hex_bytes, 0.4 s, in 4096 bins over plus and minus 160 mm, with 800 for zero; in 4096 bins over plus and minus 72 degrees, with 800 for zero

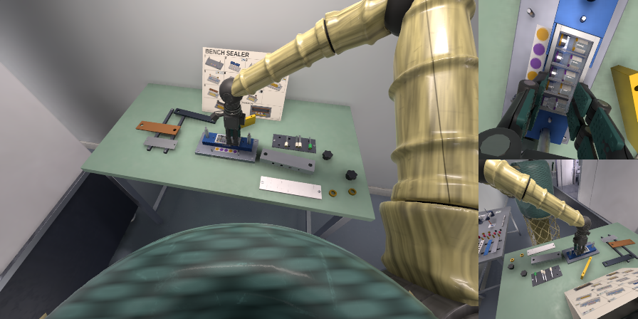R -25 633 581, 0 100 -1, 19 1 98, 37. Base. Head -3 54. Camera 695, 0 81 59, 100 0 0

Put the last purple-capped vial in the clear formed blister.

7FD8048048008008008A6800800800800800
